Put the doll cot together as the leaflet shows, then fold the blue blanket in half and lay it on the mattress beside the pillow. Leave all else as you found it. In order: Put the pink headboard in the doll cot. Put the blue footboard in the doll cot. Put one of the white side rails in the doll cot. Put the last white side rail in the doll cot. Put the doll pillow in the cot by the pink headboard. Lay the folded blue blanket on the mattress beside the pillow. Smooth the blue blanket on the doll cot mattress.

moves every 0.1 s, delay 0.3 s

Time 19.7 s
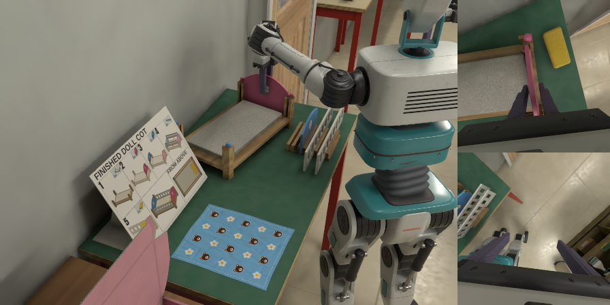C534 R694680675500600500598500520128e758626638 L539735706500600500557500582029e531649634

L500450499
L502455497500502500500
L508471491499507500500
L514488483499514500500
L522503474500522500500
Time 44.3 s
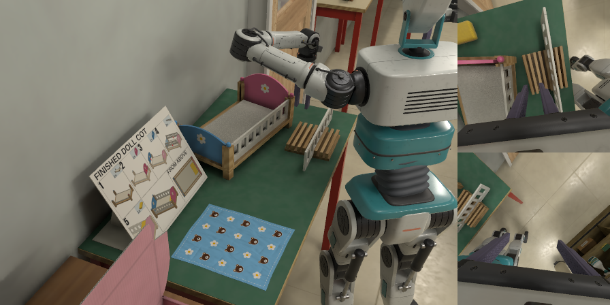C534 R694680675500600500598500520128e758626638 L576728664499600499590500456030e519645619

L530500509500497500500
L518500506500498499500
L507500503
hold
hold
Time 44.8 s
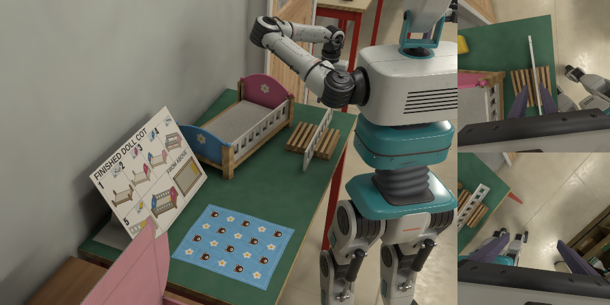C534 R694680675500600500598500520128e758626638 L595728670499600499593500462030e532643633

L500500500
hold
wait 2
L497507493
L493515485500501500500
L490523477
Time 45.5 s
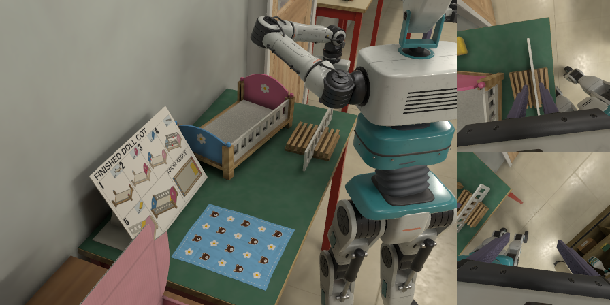C534 R694680675500600500598500520128e758626638 L595728671500600500593500462030e532643633

L489528474500501500500
L490532477
L492533483e494513497
L496533491e499513502
L499532497e501515505
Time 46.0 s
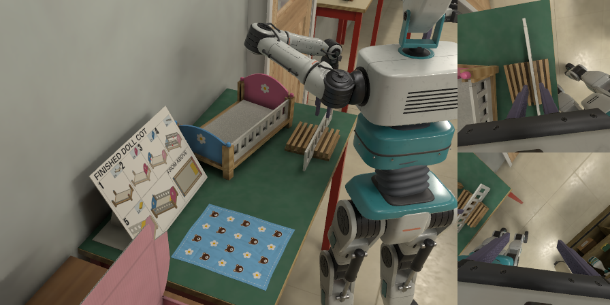C534 R694680675500600500598500520128e758626638 L591741659500600500592500461030e526649629

L500526500e503513506
L500518501
L500509500
hold
hold
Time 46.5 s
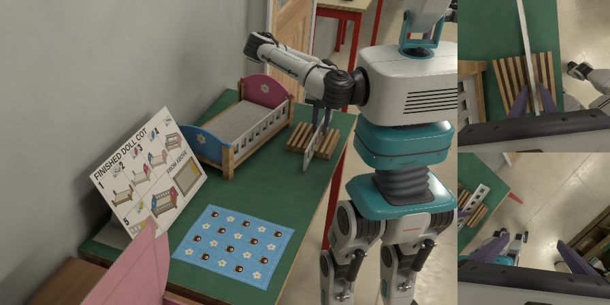C534 R694680675500600500598500520128e758626638 L590756657500600500592500461030e527656632

L500499501500500500470
hold
L500500500
hold
hold
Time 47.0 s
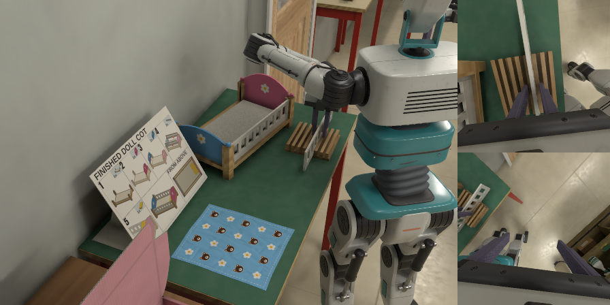C534 R694680675500600500598500520128e758626638 L589757657500600500592500461030e527656632

hold
L500499500
L500492500
L500484500
L500477500
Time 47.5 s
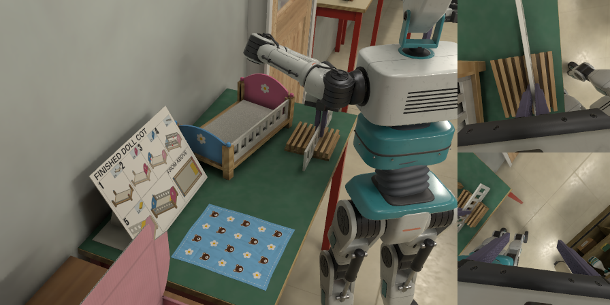C534 R694680675500600500598500520128e758626638 L590757657500600500592500461008e527656632

L500473500
L500476500
L500483500
L500491500
hold
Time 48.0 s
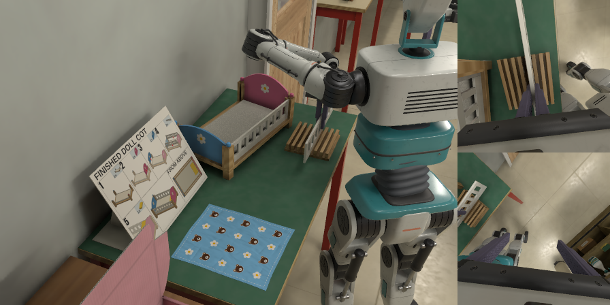C534 R694680675500600500598500520128e758626638 L589745657500600500592500461008e525651629

hold
hold
L499490500
L498478501
L492465502500501500500e493482486
L485457504e490480480
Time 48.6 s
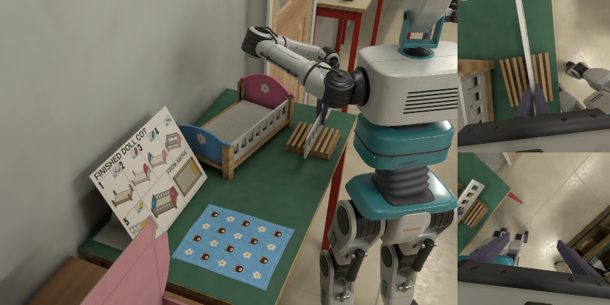C534 R694680675500600500598500520128e758626638 L589742657500600499592500461008e525649628

L477456506500501500500e486484475
L469460507500502500500e485490473
L463465509500502500500
L459471510500502501500
L455476511500503501500
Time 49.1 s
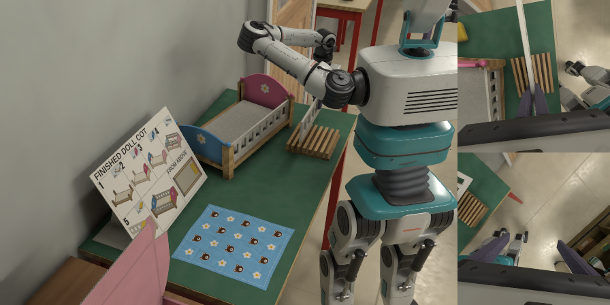C534 R694680675500600500598500520128e758626638 L581722659500600500591500459008e519641616

L453480512500503501500
L451484512500502501500
L451486512500502501500e493502484
L450488513500503501500e494502486
L450490513500503501500e496503491
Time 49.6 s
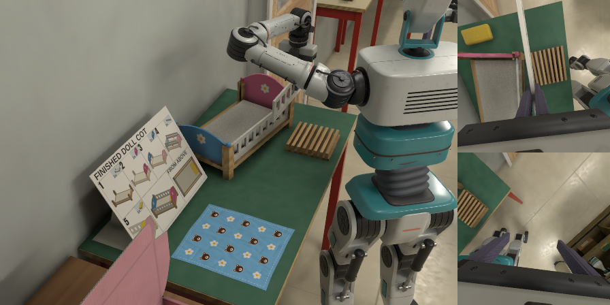C534 R694680675500600500598500520128e758627638 L557708664500600500589499455008e512643603

L450492512500503501500e497503494
L449493513500503501500e499501497
L449494513500503501500
L449496513501503501500
L450499513501503501500
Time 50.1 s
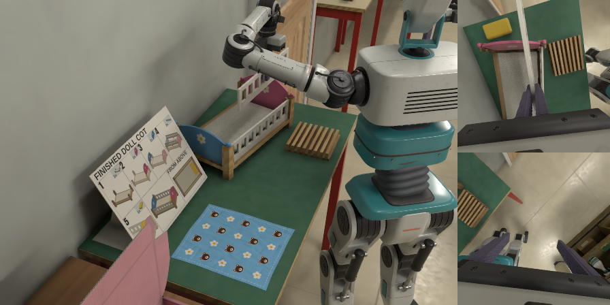C534 R694680675500600500598500520128e758626638 L530702670500600499587499450008e510644599

L449502513500503501500
L450507513500503501500
L453514513501502501500
L460525511501502501500
L469532509
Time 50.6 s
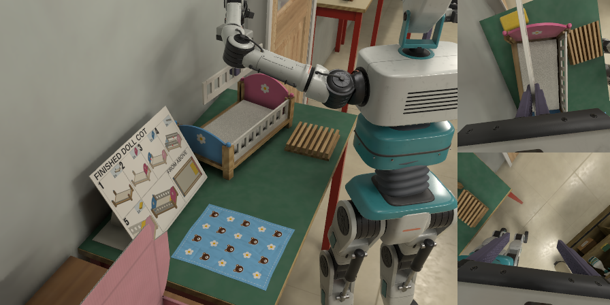C534 R694680675500600500598500520128e758627638 L502701676501600499584499445008e511646604

L482530506500501502500
L494523503
L499512501
hold
hold
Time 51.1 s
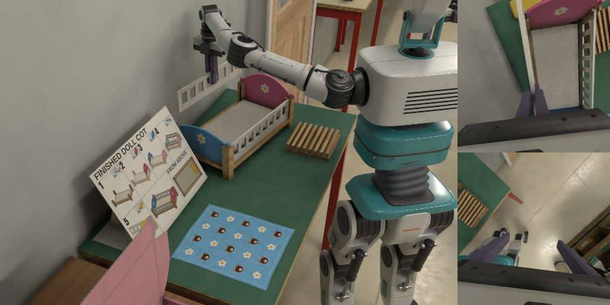C534 R694680675500600500598500520128e758627638 L485715680500600499582499443008e513651611

hold
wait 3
L501509500
L502518500
L501519499
L500515500
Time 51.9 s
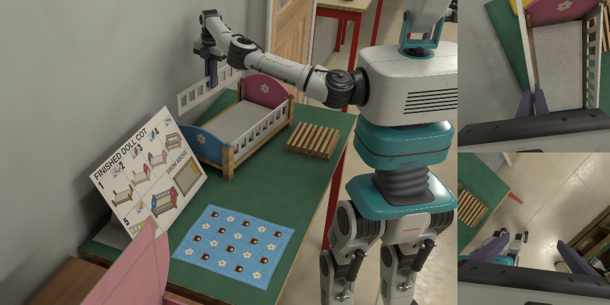C534 R694680675500600500598500520128e758626638 L485717680500600500582500443008e513652611

L500513500e500502499
L501515500e500501499
L500521500
L500529500
L500533500
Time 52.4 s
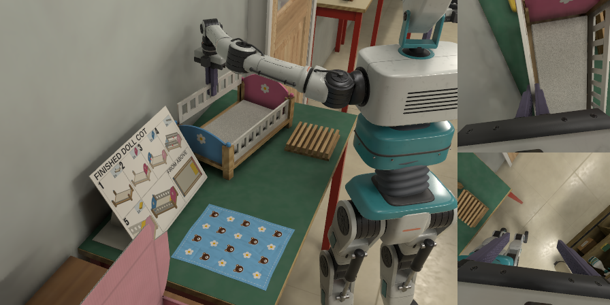C534 R694680675500600500598500520128e758626638 L485727680500600500582500443008e512655610

L500532500
L500525500
L500517500501500500500
L500512500
L500509500
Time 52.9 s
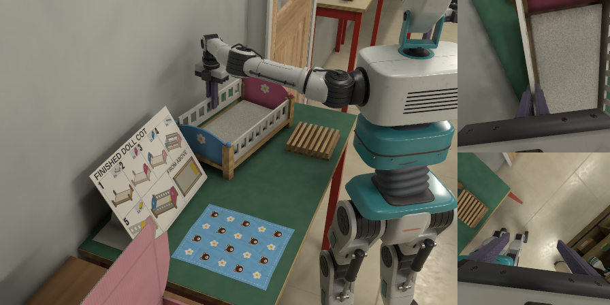C534 R694680675500600500598500520128e758626638 L485743680500600499582500443008e513661612

hold
hold
hold
L500500500
hold
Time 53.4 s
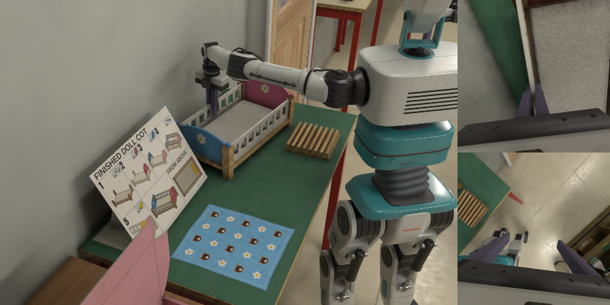C534 R694680675500600500598500520128e758626638 L485747680499600500582500443008e513663612

hold
hold
L500501500500500500522
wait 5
L500496500
L500486500
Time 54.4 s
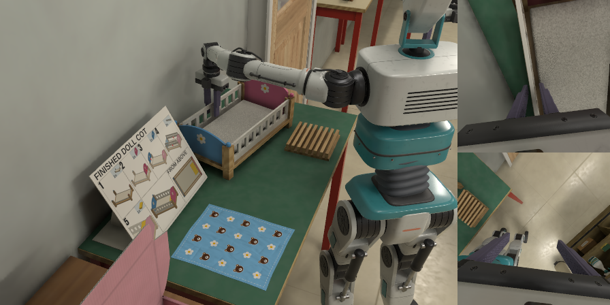C534 R694680675500600500598500520128e758626638 L485748680500600500582500443030e513663612

L501474500
L503460499
L508452497500500500540
L514450493500500500540
L519451490499500500540
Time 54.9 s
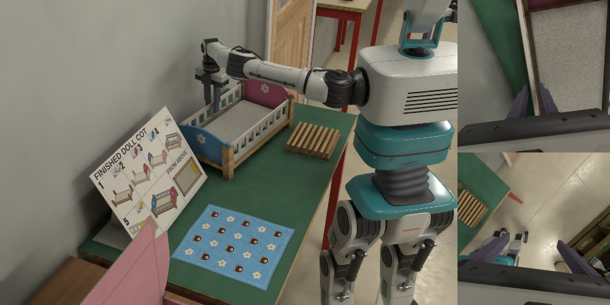C534 R694680675500600500598500520128e758626638 L486739680500600500582500443030e512658610

L522452489499500499540
L523452490499500499540
L523452490500500500540e500482490
L523452490500500500534
L523452489
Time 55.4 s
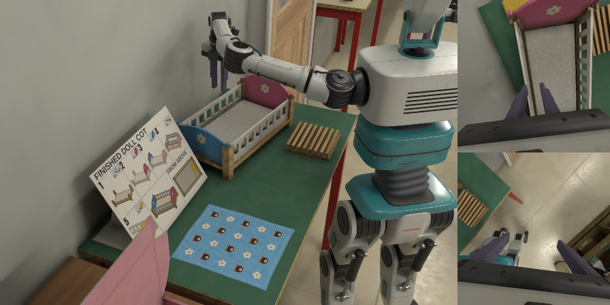C534 R694680675500600500598500520128e758626638 L495712676500600500582500443055e510649602

L523453489
L522454490
L520459491
L515470494e506484502
L509482496e505487501
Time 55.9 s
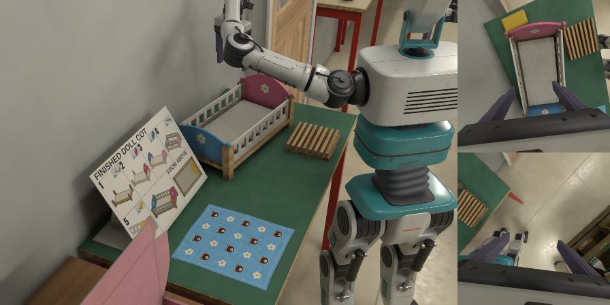C534 R694680675500600500598500520128e758626638 L507686670499600501582501443100e511641598

L503492498e503492501
hold
hold
hold
B500500501
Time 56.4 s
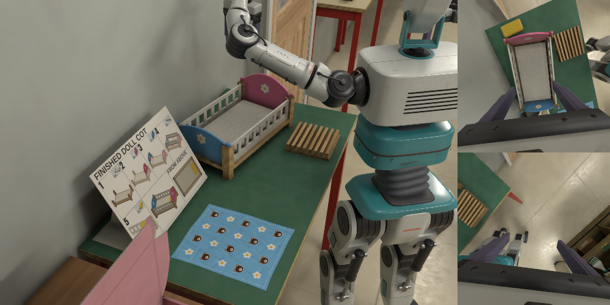C534 R694680675500600500598500520128e758627638 L513674668499600500582501443100e513635598

B500500505
L500500500 B500500512
B500500520
R499500500 B501500527
L499500499 B501500534
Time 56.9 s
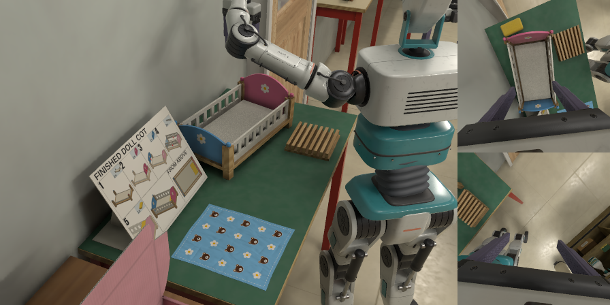C534 R692680676500600500598500521128e757627640 L512674666500600500583500444100e513635596

B501500541
B501500547
B501500553
B501500558
R499500500 L500500499 B502500563
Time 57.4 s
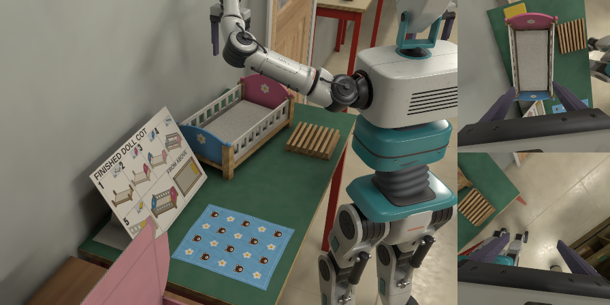C534 R678680682500600500594500535128e747626655 L500674647500600500590500456100e511635578

B502500568
B502500572
B501500575
B501500578
R500500500 L500500499 B502500581
